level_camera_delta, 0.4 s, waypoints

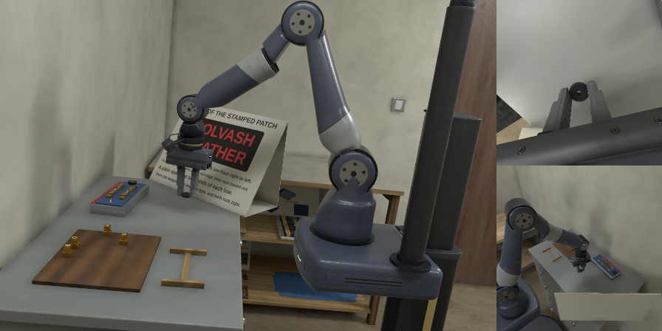R -125 363 1131, 0 100 0, -96 0 27, 24. Base. Camera 1379, 3 23 97, 99 -11 0

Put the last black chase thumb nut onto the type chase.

R403500480500409501491 B500500500
